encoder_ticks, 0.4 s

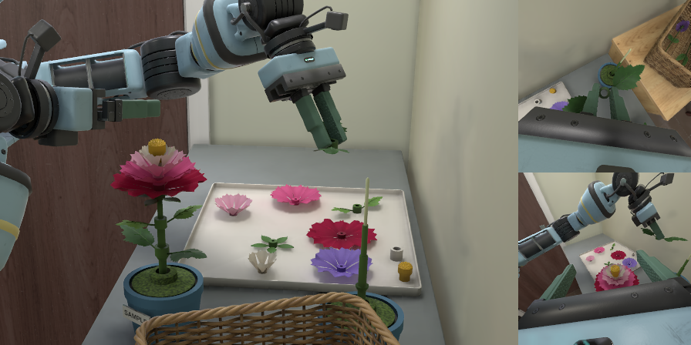R joints 94 35 -30 138 -109 65 21, 418 -35 352, 43 88 -21, 90 -42 10, 110. L joints 126 17 -63 67 -102 82 8, 688 55 294, 45 -40 -80, -65 -76 1, 20. Torso joints 363. Camera 741 -951 619, -14 93 -35, 99 15 0
3113,2444,1707,3619,806,2793,2286,110,3477,2244,1330,2814,892,2978,2142,20,363

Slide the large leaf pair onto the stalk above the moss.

3114,2444,1707,3618,806,2793,2286,110,3551,2034,1307,2501,861,2934,2097,16,363
